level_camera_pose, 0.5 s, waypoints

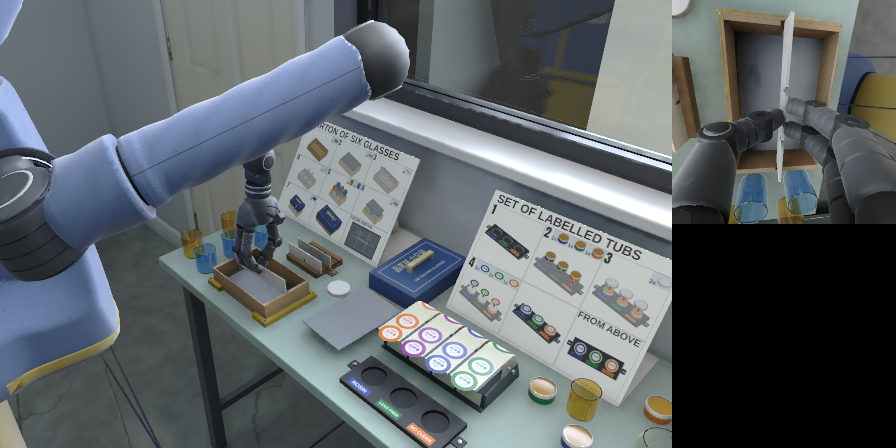R -196 848 1194, -6 99 -14, -73 -14 -67, 0, tips 0 -10 176, 15 9 177, -15 9 177. Base. Camera 931, -1 53 85, 100 1 0
R451712548494599486427486433000t500500500i500500500m500500500 B500500500

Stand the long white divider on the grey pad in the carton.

R452720548490599490428486432000t500520489i500484493m500484493
